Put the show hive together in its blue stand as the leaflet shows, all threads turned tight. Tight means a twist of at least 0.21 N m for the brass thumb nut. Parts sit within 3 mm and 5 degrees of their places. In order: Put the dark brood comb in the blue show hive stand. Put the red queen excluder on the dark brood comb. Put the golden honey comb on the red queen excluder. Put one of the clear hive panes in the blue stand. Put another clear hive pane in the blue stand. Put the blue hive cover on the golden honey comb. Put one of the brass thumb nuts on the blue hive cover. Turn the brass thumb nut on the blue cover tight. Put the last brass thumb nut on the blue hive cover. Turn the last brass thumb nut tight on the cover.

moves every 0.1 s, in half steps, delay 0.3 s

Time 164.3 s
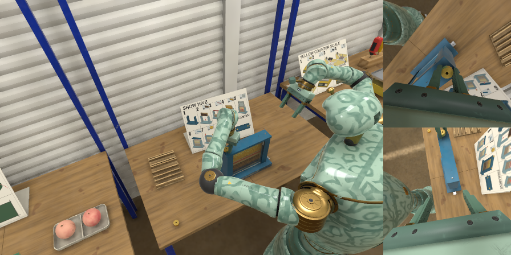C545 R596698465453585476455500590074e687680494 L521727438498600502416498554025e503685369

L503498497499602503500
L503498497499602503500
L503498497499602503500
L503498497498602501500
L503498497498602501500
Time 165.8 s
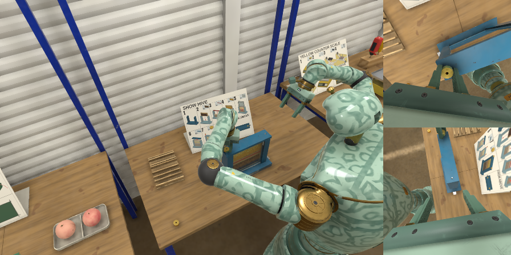C545 R596698466453585476456500590074e687679494 L521727438499600502596502473025e503670367

L500498496499602503500
L500498496499602503500
L500498496499602503500
L500498496499602503500
L500498496499602503500
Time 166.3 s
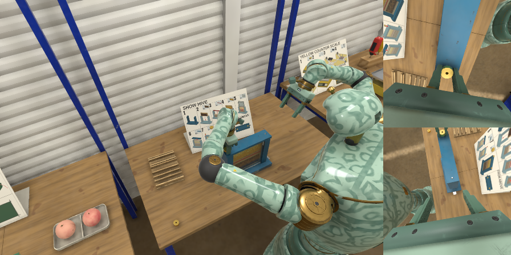C545 R596698466453585476455500590074e687679494 L521727438499600502532502405025e504666368

L501498497499602503500
L501498497499602503500
L501498497499598503500
L501498497499584503500
L501498497499562503500
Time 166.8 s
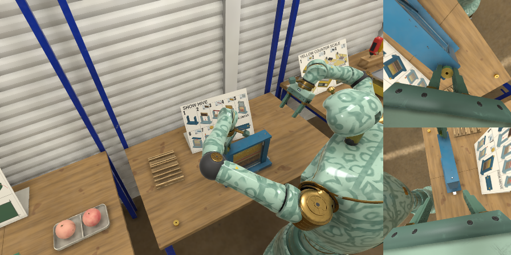C545 R596698466453585476455500590074e687679494 L521727438499600502440501420025e505662368

L501498497499534503500
hold
hold
L501498497498500501511
hold
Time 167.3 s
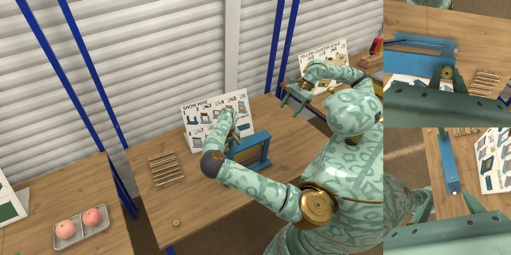C545 R596698466453585476455500590074e687679494 L521727438499600502406500465025e505660368

hold
L500500500501498502500
L500500500
L501498497500474500500
L499498498500432500500
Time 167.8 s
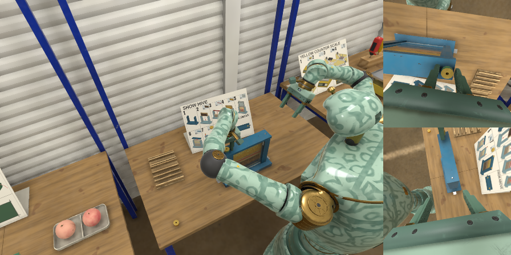C545 R596698465453585476455500590074e687679494 L521727438498600502406499465036e505660368

L500500500502406499500
L500500500502400499500
L501498497502400499500e495516498
L502498499502400499500
L502500499501400497500
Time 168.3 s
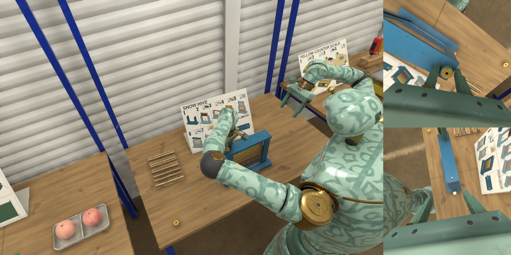C545 R596698466453585476455500590074e687679494 L521727438498600502436500423036e505661368

L500500500499400498500
L500500500500400500500
L502500499500400500500
L499498498502398499500
L499498498502398499500
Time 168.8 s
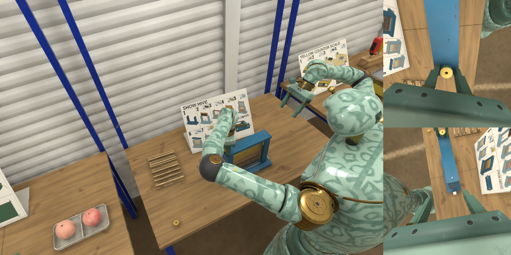C545 R596698466453585476455500590074e687679494 L521727438498600502526502403036e504665368

L501500497500400500500
L502498499500400500500
L500498500502400499500
L500500500502400499500
L500500500500400500500
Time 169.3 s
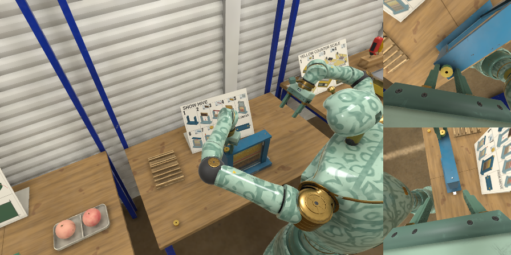C545 R596698465453585476455500590074e687679494 L521727438498600501594502466036e503668368

L502500499500400500500e498520501
L502498499502400499500
L499500498502400499500
L499498498500400500500
L502500499499400498500
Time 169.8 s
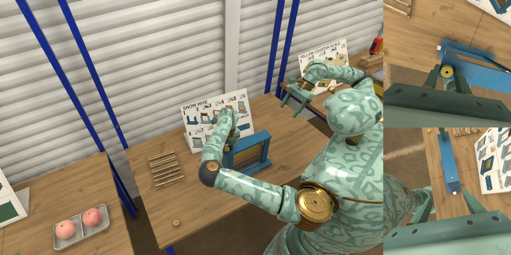C545 R596698466453585476455500590074e687679494 L521727438498600502582501557036e503673368

L502500499500400500500
L500500500500400500500
L500498500502400499500
L500498500502398499500e501530502
L499498498499398498500
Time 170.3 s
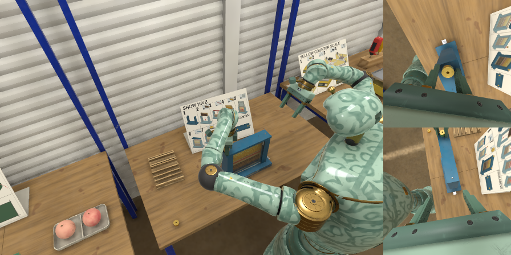C545 R596698466453585476455500590074e687679494 L521727438498600502501498600036e502678368

L502500499499400498500
L502500499500418500500
L502500499500444500500
L502500499500468500500
L500500500
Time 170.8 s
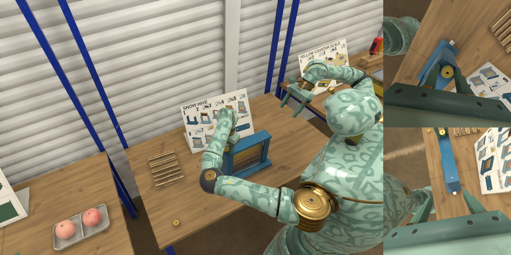C545 R596698466453585476455500590074e687679494 L521727438498600502416497554036e503685369

hold
hold
L501500497500500500464
hold
L500498500
hold
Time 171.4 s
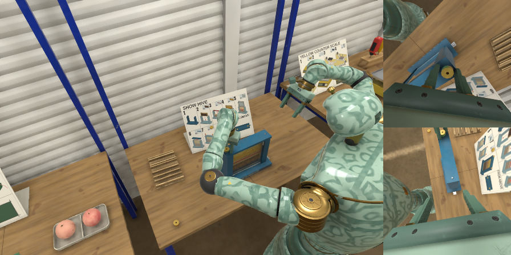C545 R596698465453585476455500590074e687679494 L521727438498600502409498542036e503686369

L502498499500506500500
L502498499500528500500
L502498499500556500500
L504498499500580500500
L503498497498594501500
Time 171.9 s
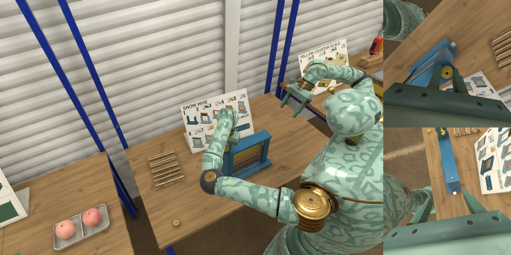C545 R596698465453585476455500590074e687679494 L521727438498600502410497543025e503686369

L503498497498600501500
L503498497499602503500
L503498497499602503500
L503498497499602503500
L503498497498602501500
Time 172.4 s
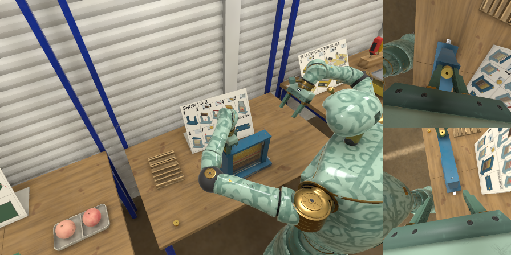C545 R596698466453585476455500590074e687679494 L521727438499600502463497593025e502681368

L503498497498602501500
L503498497498602501500
L503498497499604503500
L502498495499604503500
L502498495499602503500e501490502
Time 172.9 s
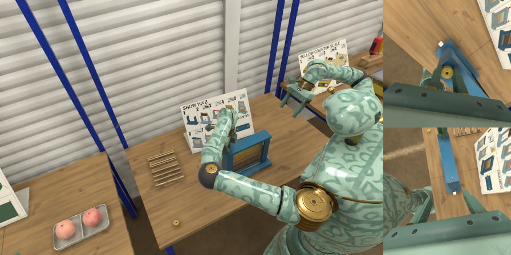C545 R596698466453585476455500590074e687679494 L521727438499600502555499583025e502675368

L502498495499602503500
L502498495499602503500
L502498495499602503500
L502498495497602503500
L502498495497602503500
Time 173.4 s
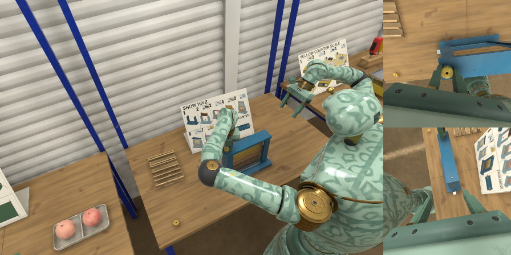C545 R596698466453585476456500590074e687680494 L521727438499600503600501501025e503671367

L500498496499602503500
L500498496499602503500
L500498496499602503500
L500498496499602503500
L500498496499602503500
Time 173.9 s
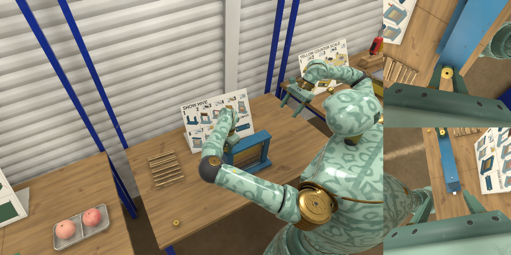C545 R596698466453585476455500590074e687680494 L521727438499600502558502418025e503667368

L500498496499602503500
L501498497499602503500
L501498497499602503500
L501498497499600503500
L501498497499584503500
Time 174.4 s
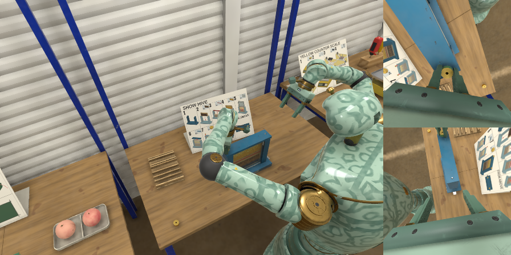C545 R596698466453585476455500590074e687680494 L521727438498600502457501410025e504662368

L501498497499562503500
L501498497499534503500
hold
hold
L501498497498500501511
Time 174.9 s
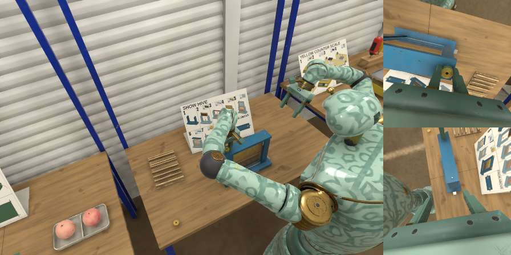C545 R596698466453585476455500590074e687680494 L521727438499600503407500464025e505660368

hold
hold
hold
L500500500501498502500
L500498500500472500500
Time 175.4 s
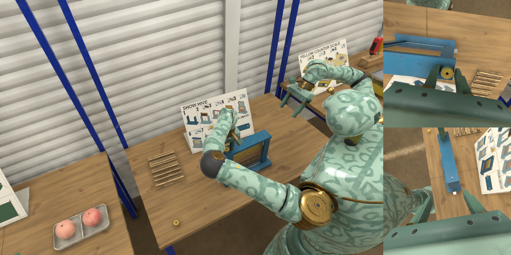C545 R596698466453585476455500590074e687680494 L521727438499600502406499466036e505660368

L502498499502432499500
L501500497502408499500
L499500498500400500500
L500498500500398500500
L500498500502400499500
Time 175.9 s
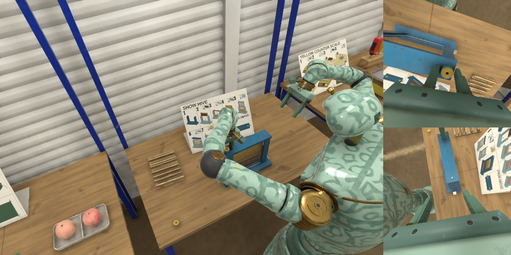C545 R596698466453585476455500590074e687680494 L521727438498600502417500444036e505661368

L501500497502400499500
L501500497502400499500
L500500500502400499500e496520500
L500500500499400498500
L502498499502400499500
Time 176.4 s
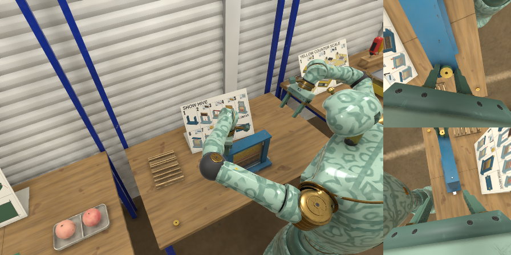C545 R596698466453585476455500590074e687680494 L521727438498600502498502400036e504663368

L502498499502400499500
L499500498500400500500
L500500500500400500500
L502498499502398499500
L500498500502398499500
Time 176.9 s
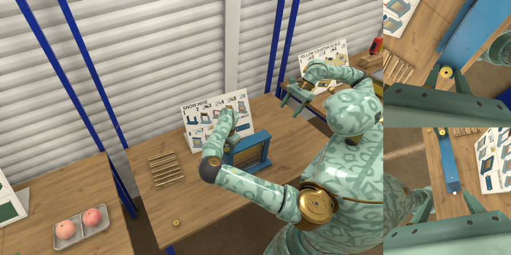C545 R596698465453585476455500590074e687679494 L521727438498600502580503440036e503667368

L499500498500400500500
L502500499500400500500
L502498499502400499500
L500498500502400499500
L499500498502400499500
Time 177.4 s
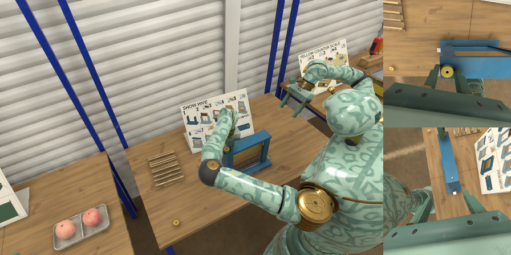C545 R596698465453585476455500590074e687679494 L521727438498600502595501532036e503671368

L500500500500400500500
L502500499499400498500e501526502
L502498499501400497500
L499500498502400499500
L499500498500400500500
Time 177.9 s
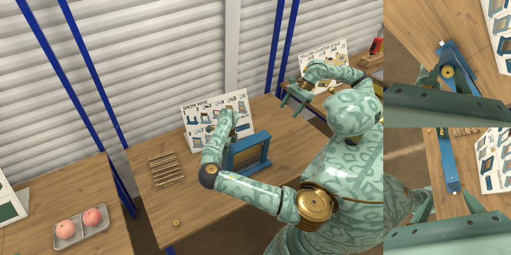C545 R596698465453585476455500590074e687679494 L521727438498600502529499596036e502676368

L502498499499400498500
L502498499500400500500
L500500500500416500500
L500500500500442500500
L502500499500468500500
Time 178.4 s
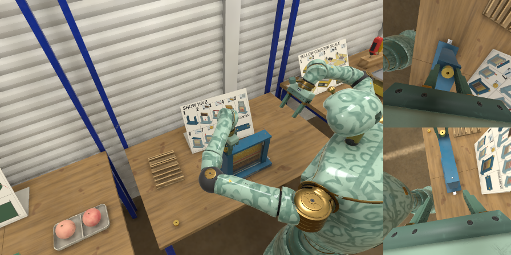C545 R596698466453585476455500590074e687679494 L521727438499600502438497579036e502682368

hold
hold
L500498500500502500464
hold
hold
